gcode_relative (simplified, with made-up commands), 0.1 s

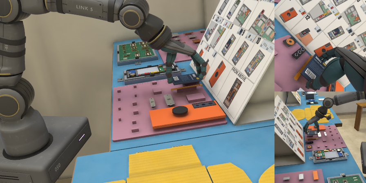R 534 107 56, 1 0 -100, 94 35 1, 66, tips 13 0 105, 17 79 106, 3 80 105. Base. Camera 667 -633 352, -32 86 -39, 95 28 -14

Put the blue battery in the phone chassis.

G91 G1 X-14.1 Y15.3 Z-1.3 A0.0 B0.0 C0.0 S51.5
